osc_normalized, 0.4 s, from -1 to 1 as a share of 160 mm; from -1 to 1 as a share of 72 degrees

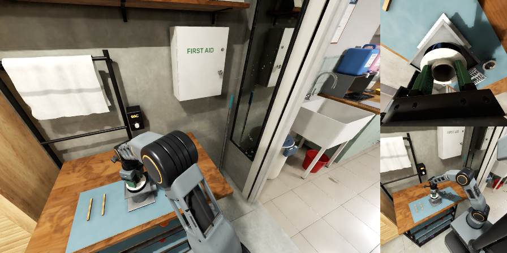R 516 148 144, 0 1 -100, 75 -66 -1, 47. Base. Camera 18 124 728, 73 -40 -55, -48 -88 0

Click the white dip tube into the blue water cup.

[0.001, -0.001, -0.039, 0.000, 0.000, 0.000, 0.21, 0.000, 0.000, 0.000]
